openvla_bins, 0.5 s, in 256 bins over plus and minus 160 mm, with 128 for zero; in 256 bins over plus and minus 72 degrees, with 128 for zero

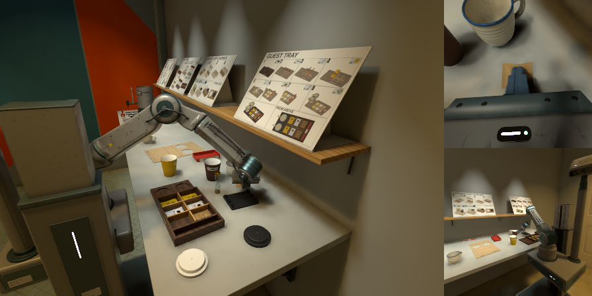R 96 157 954, -2 38 92, 100 0 2, 0. Base. Camera 1264, 2 -93 -37

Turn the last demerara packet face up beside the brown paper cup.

100 129 125 128 119 124 1 128 128 128
